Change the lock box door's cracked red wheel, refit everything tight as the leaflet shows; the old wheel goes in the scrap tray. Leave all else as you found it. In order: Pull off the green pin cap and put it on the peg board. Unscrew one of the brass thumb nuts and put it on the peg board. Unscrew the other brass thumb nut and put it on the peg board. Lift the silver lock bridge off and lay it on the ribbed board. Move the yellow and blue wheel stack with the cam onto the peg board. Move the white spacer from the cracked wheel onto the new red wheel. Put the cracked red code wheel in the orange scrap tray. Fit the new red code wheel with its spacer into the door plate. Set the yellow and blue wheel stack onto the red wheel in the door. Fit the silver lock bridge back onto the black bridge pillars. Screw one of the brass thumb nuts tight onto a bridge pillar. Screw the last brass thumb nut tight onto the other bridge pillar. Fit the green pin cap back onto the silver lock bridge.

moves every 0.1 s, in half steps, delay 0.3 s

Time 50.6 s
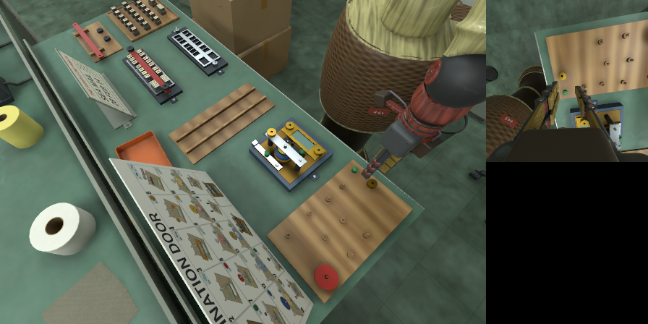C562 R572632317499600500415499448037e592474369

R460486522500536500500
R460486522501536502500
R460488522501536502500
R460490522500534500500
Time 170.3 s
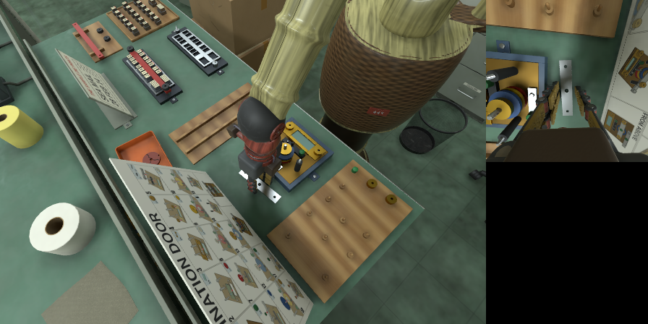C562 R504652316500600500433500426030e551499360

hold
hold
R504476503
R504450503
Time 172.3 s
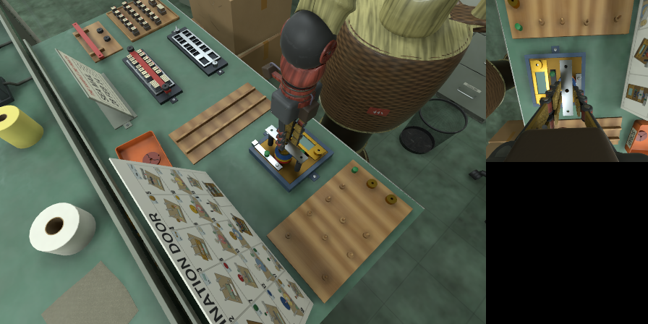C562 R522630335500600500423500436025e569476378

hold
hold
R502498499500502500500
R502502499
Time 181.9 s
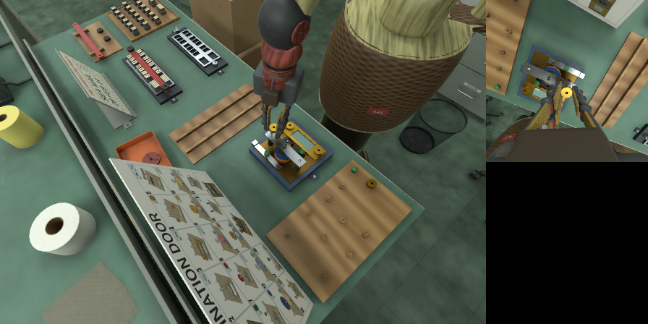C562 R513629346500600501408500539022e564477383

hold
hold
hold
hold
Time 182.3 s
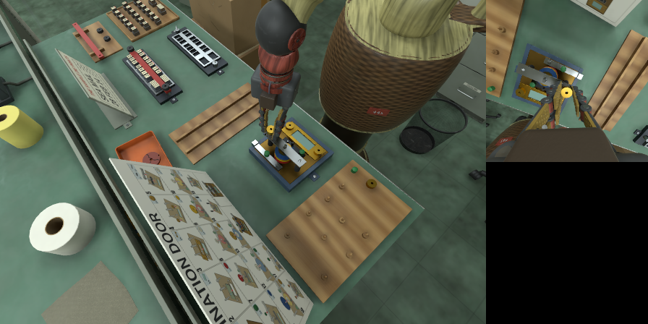C562 R513631346500600501408499539022e563477383

hold
R506496499
hold
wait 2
R501498502
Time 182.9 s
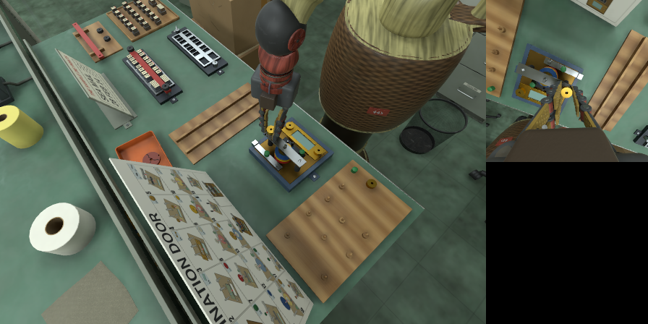C562 R513631346500600501408499539022e563477383

R501502502
R504504503
R504506503
R503504501
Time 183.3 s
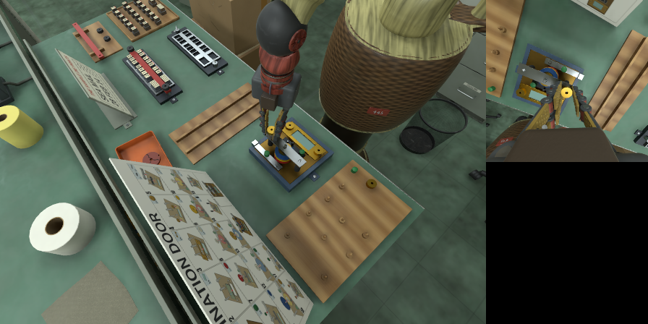C562 R513631346500600501408499539022e563477382

R503502501
R501502502
hold
hold
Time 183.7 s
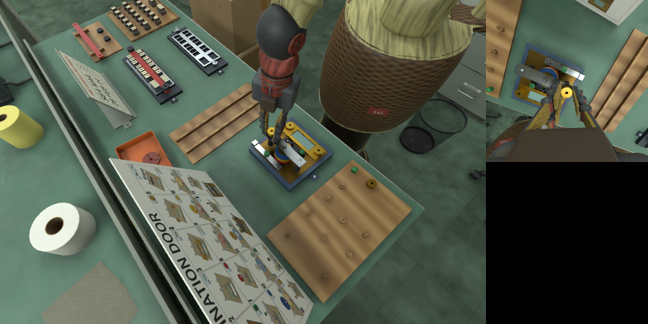C562 R513633346500600501408499539022e563478382

R501502502498544501500
R501502502498586501500
R503502501501600502500
R503502501501602502500
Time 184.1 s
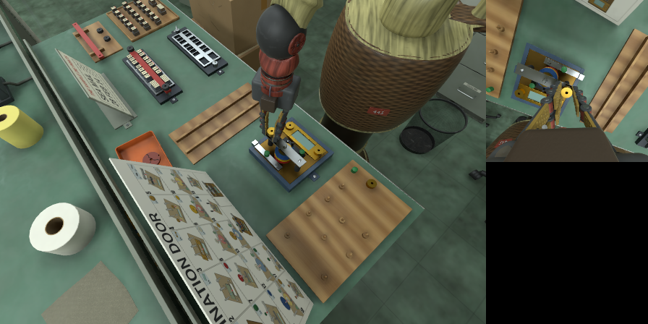C562 R513633346500600501410500543022e562479382

R503502501500604500500
R502502499500602500500
R502502499499602503500
R502502499499604503500
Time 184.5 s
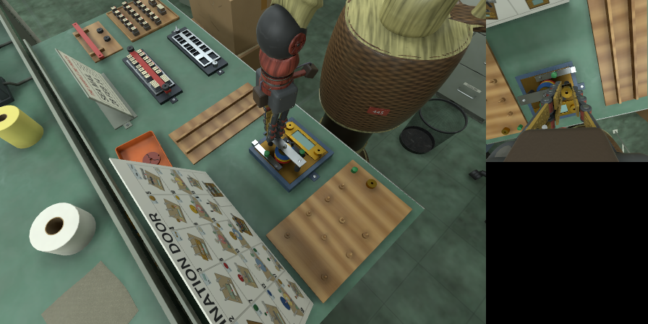C562 R513633346500600501473499596022e562479382

R502502499500604500500
R502502499500602500500
R501502497498602501500
R501502497499602503500
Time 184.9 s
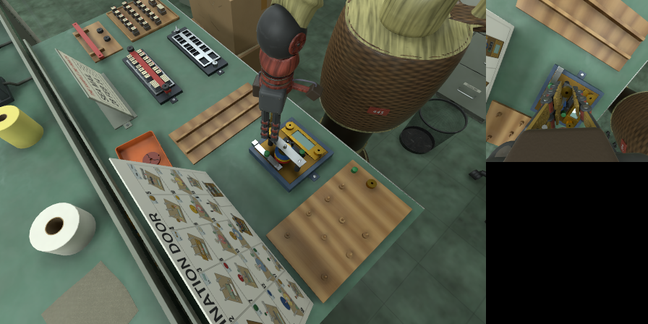C562 R513633346500600501539499592022e562479382

R499502498501602502500
R499500498498602501500
R499500498498604501500
R499500498498604501500
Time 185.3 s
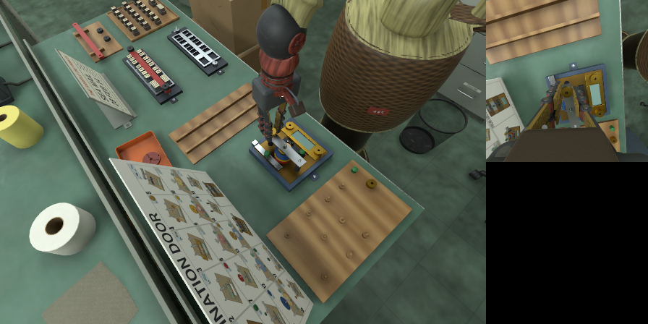C562 R513633346500600501595499531022e562479382

R499500498499602503500
R499500498501596502510
R497500499500560500500
R497500499498522501500
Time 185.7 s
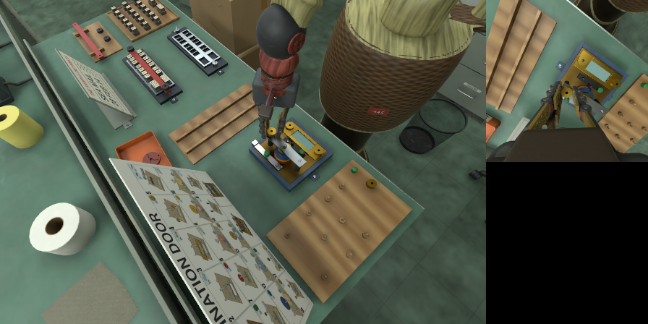C562 R514633346500600500590500456022e562479382

hold
hold
hold
R504496503500498500500
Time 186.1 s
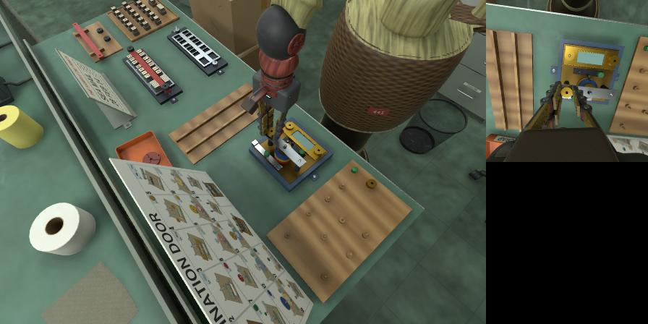C562 R513633346500600500575500434028e562479382

R506492503500484500500
R505490502500466500500
R503492501500434500500
R503496501500406500500
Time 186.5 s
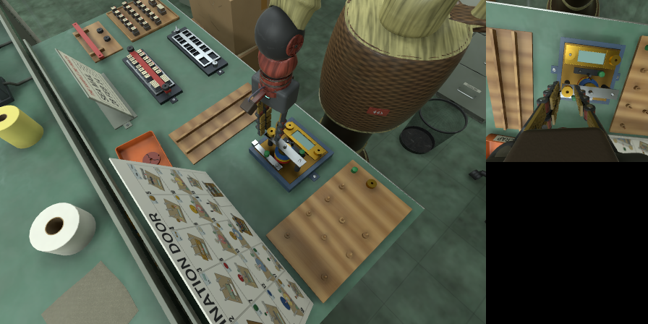C562 R513634346500600500576500436032e562479382

R503496501500396500500
R503496501500394500500
R502496504498392501500
R502496504498392501500
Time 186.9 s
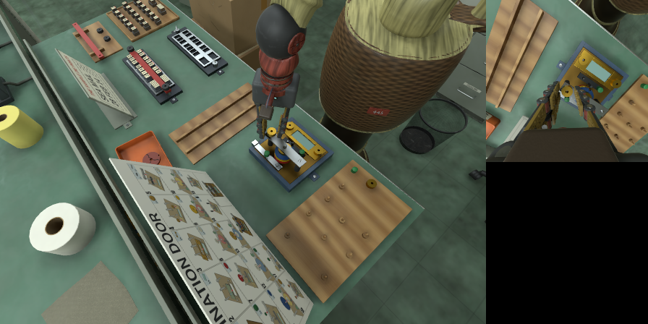C562 R513633346500600501600500495032e563478382

R504496503500392500500
R503498501500392500500
R503498501500392500500
R501496502500392500500
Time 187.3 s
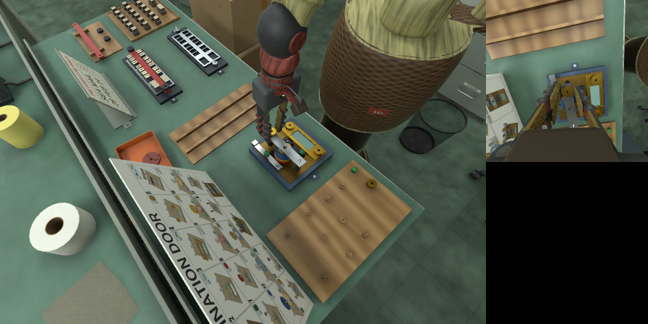C562 R513633346500600500572500570032e563478382

R501496502500392500500
R503496501500392500500
R503498501500394500500
R503496501500394500500
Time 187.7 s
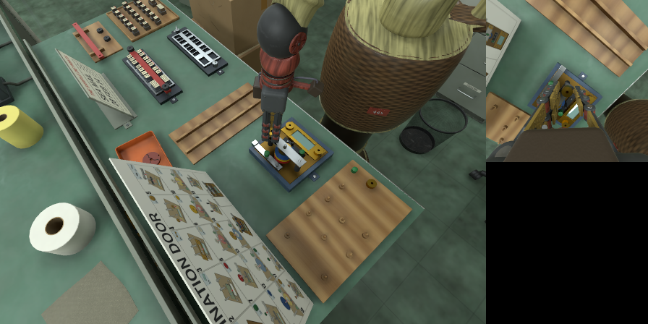C562 R513633346500600500498500600032e563478382

R503496501500392500500
R501496502500392500500
R502498504500392500500
R504498503500392500500
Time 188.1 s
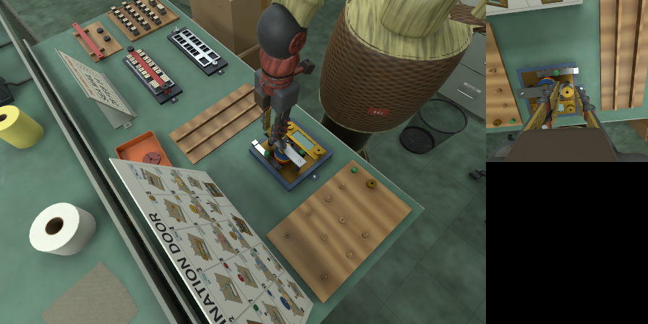C562 R513633346500600500434500575032e563478382

R503496501500392500500
R503496501500392500500
R503496501500394500500
R503498501498394501500
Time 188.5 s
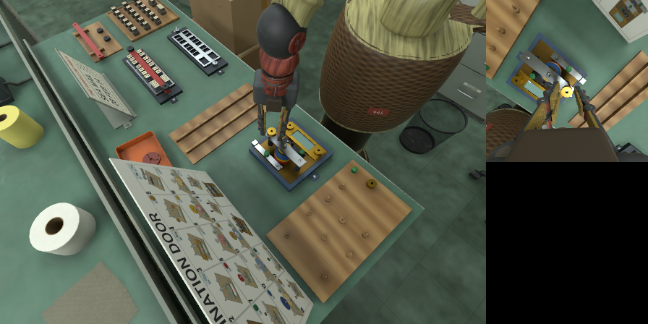C562 R513633346500600500400500503032e563478382

R501496502498392501500
R502496504500392500500
R503496501500392500500
R503498501500392500500
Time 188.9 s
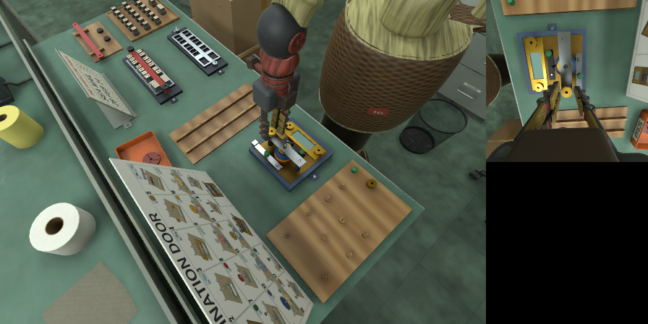C562 R513633346500600500437500422032e563478382

R503496501500394500500
R503496501500404500468
R503496501498438501500
R504496503498476501500
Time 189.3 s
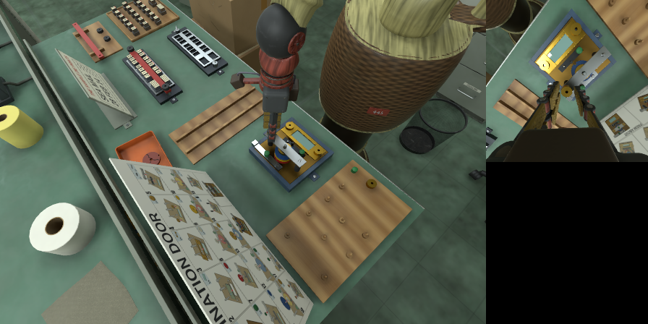C562 R513633346500600500513500401032e563478382

R502496504500494500500
hold
hold
hold
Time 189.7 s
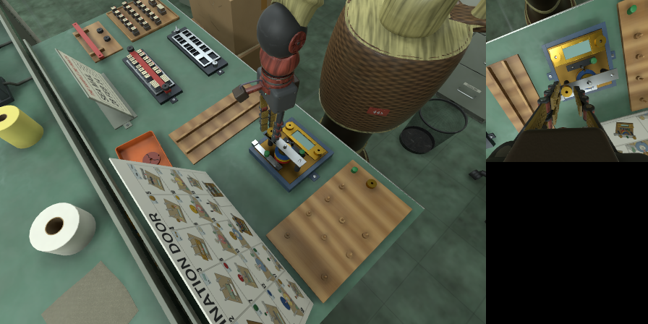C562 R513633346500600500540500408027e563478382

hold
R503498501500544500500
R503498501500588500500
R503498501500602500500
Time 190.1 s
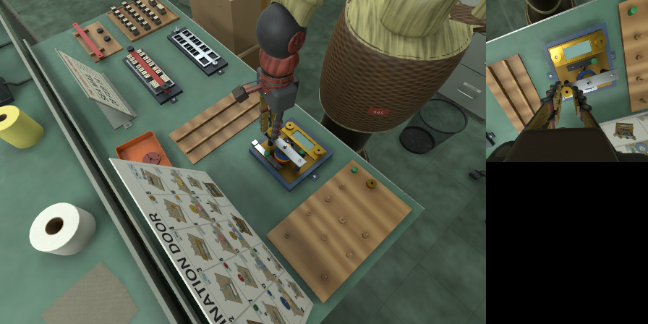C562 R513633346500600500541500409023e563478382

R503498501500602500500
R503498501501604502500
R503498501500604500500
R503498501500604500500
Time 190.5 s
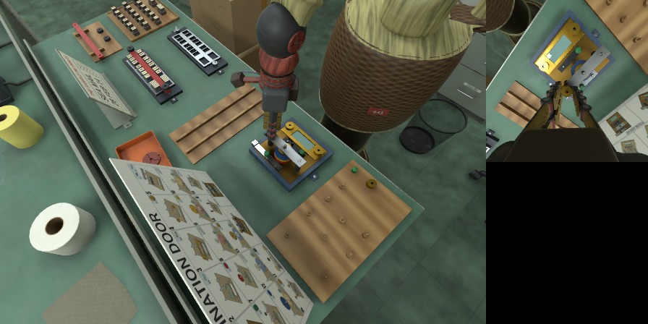C562 R513633346500600500471500404022e563478382

R503498501500604500500
R503498501500604500500
R503498501500604500500
R503498501500602500500
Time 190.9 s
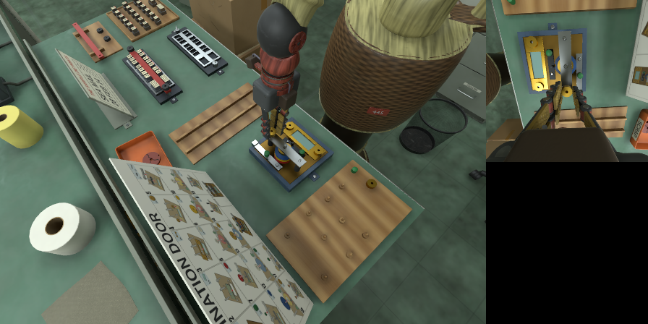C562 R513633346499600500412500453022e563478382

R503498501500602500500
R503498501500604500500
R503498501500604500500
R503498501500604500500
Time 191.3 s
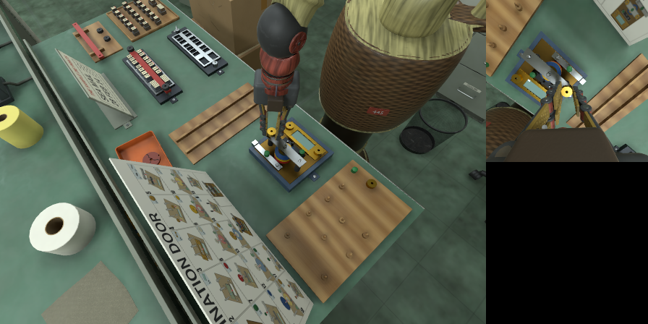C562 R513633346499600500402499519022e563478382

R502498499500602500500
R502498499500602500500
R502498499500604500500
R502498499500604500500
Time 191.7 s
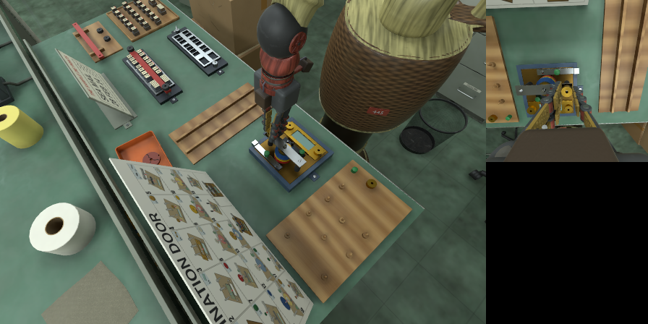C562 R513633346500600500444499583022e563478382

R502498499500604500500
R502498499500604500500
R502498499500604500500
R502498499500602500500
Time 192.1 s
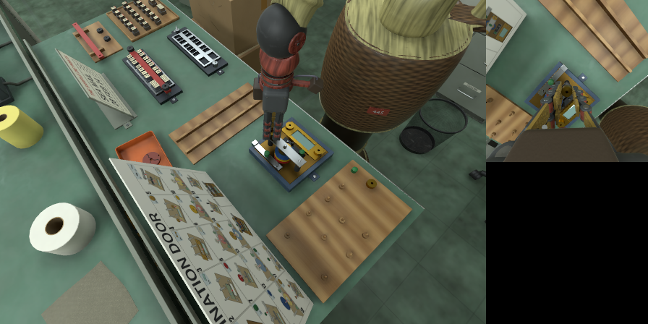C562 R513633346500600500528500596022e563478382

R502498499500602500500
R502498499500604500500
R500498500500604500500
R501498502500604500500
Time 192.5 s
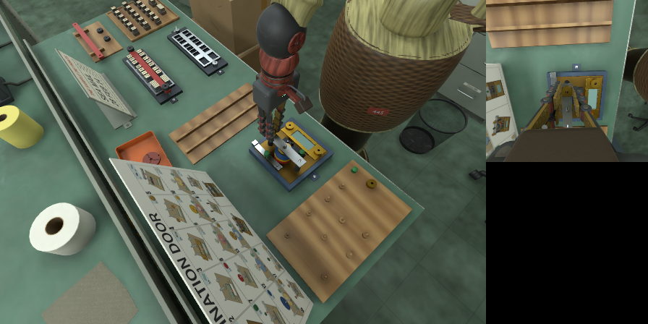C562 R513633346500600500587500549022e563478382

R501498502500604500500
R503498501500602500500
R503498501500596500510
R503498501500560500500
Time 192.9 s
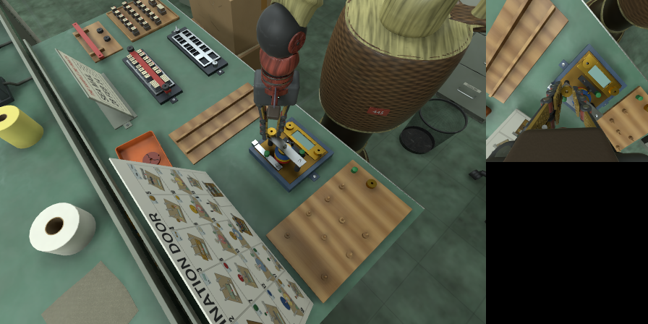C562 R513633346500600500598500482022e563478382

R503498501500522500500
hold
hold
R501496502
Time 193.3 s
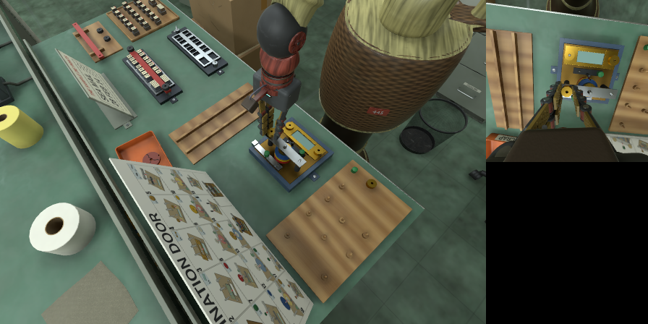C562 R513633346500600500574500433025e563478382

R501496502500492500500
R501496502500456500500
R503496501500418500500
R503496501500400500500
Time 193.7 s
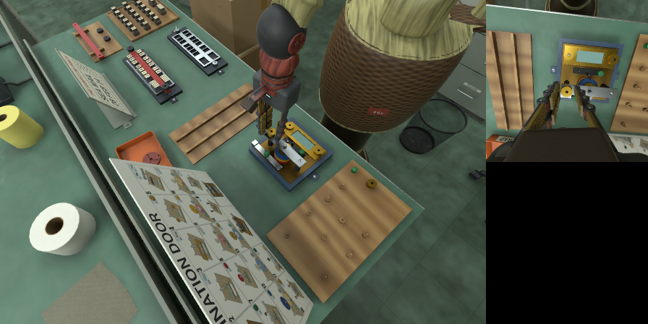C562 R513633346500600500575500434032e563478382

R504496503500396500500
R504496503500396500500
R503496501500398500500
R501496502500398500500
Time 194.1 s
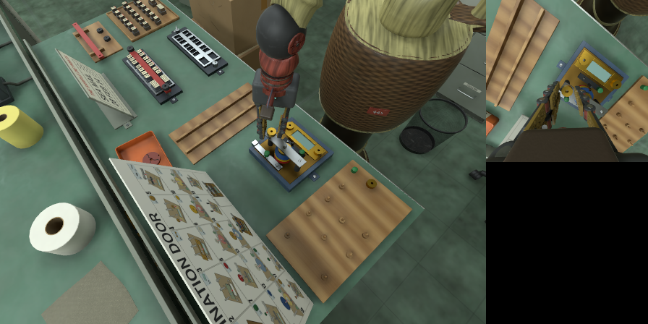C562 R513633346500600500600500497032e563478382

R501498502500398500500
R504498503500398500500
R504496503500396500500
R503496501500396500500
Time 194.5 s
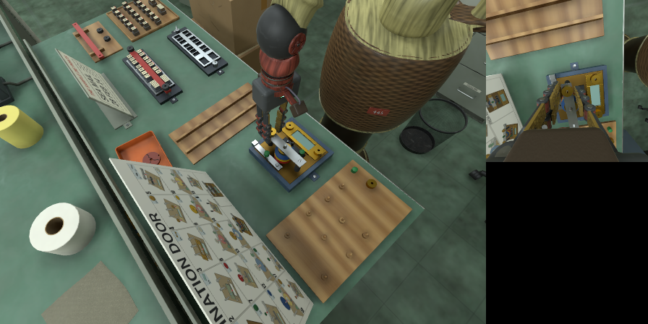C562 R513633346500600501579500561032e563478382

R501496502500398500500
R501498502500398500500
R501496502499398498500
R503496501499398498500
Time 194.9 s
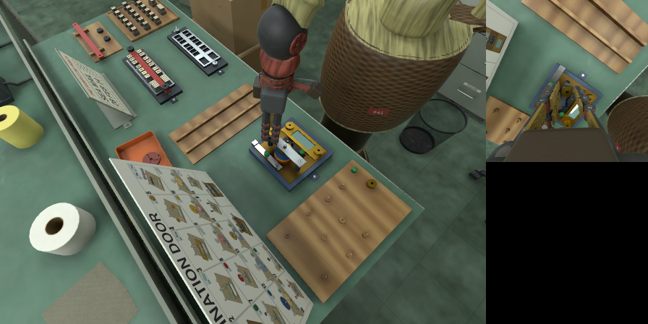C562 R513633346499600501504499600032e563478382

R503496501500396500500
R504498503500396500500
R503498501500398500500
R503496501498398501500
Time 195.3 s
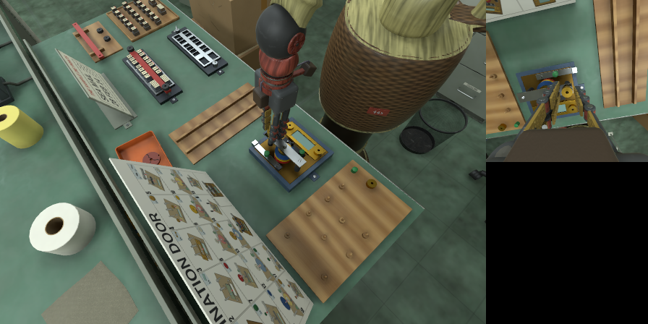C562 R513633346500600500440500580032e563478382

R503496501498396501500
R502496504500396500500
R501496502500398500500
R503496501500398500500
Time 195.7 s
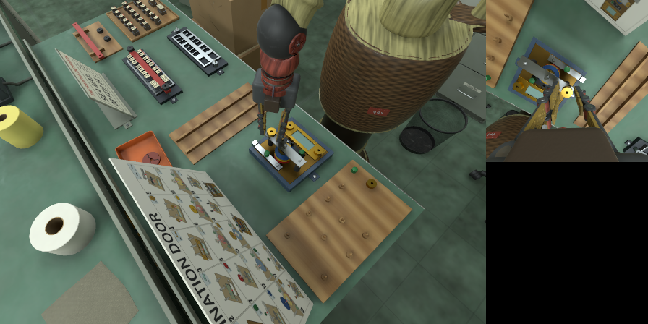C562 R513633346500600500400500505032e563478382

R503498501500398500500
R503498501500398500500
R503496501498396501500
R503496501498396501500
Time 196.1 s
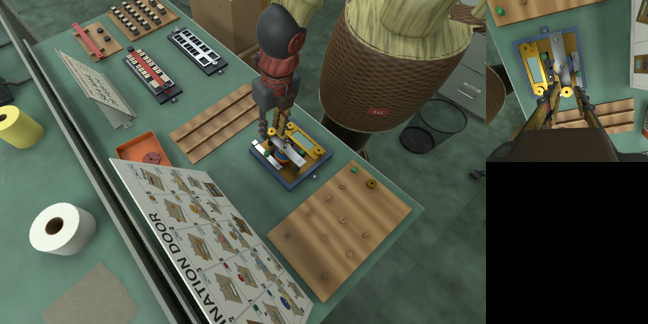C562 R513633346500600500425500434032e563478382

R502496504500398500500
R502496504500400500500
R503496501500408500468
R503496501500440500500
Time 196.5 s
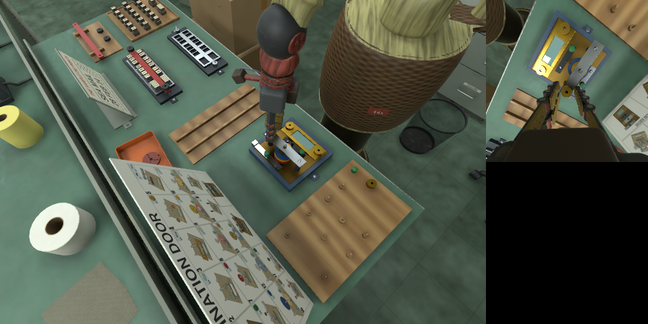C562 R513633346500600500484500401032e563478382

R503496501500476500500
hold
hold
hold
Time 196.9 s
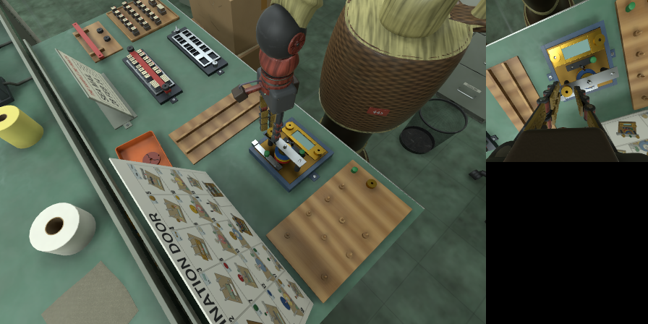C562 R513633346500600500539500408027e563478382

hold
hold
R503498501500546500500
R503498501500592500500
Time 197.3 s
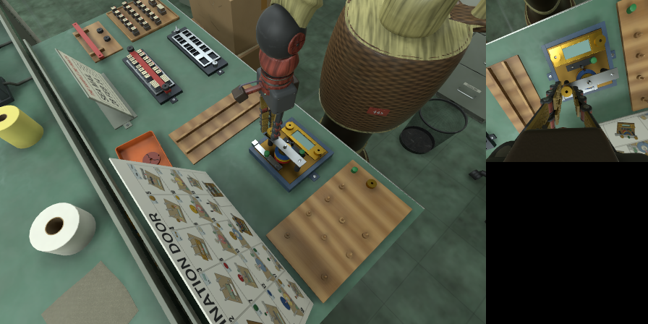C562 R513633346500600500539500408023e563478382

R503498501501608502500
R503498501501610502500
R503498501500610500500
R503498501500610500500
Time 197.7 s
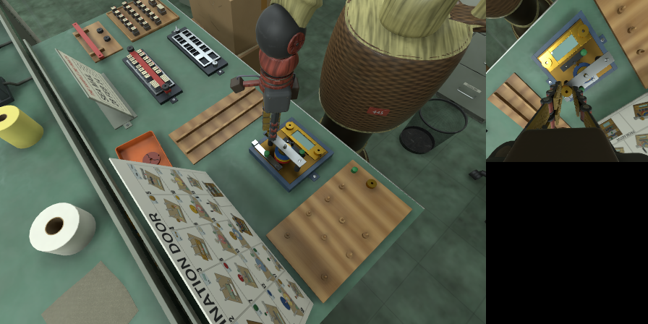C562 R513633346500600500485500401022e563478382

R503498501500610500500
R503498501500610500500
R503498501500610500500
R503498501500612500500
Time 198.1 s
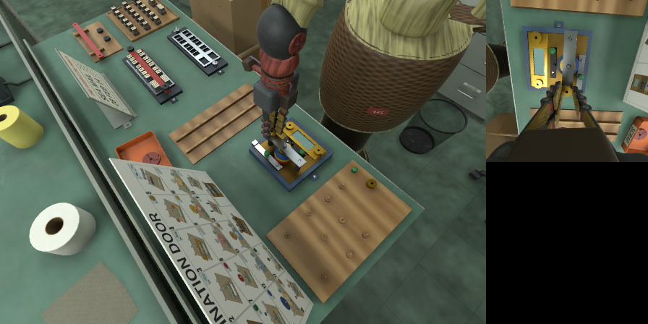C562 R513633346500600501417500444022e563478382

R503498501498612501500
R503498501501610502500
R503498501500610500500
R502498499498610501500
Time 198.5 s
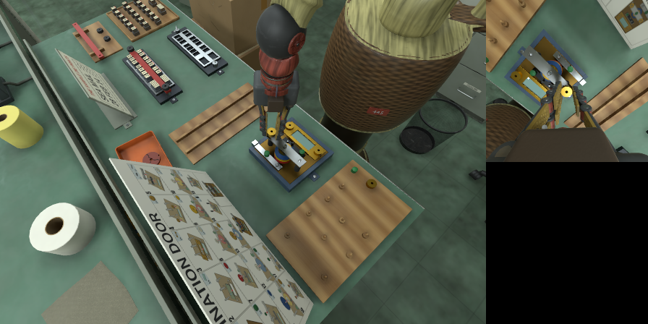C562 R513633346500600501401500514022e563479382

R502498499499610503500
R502498499500610500500
R502498499500610500500
R502498499501610502500
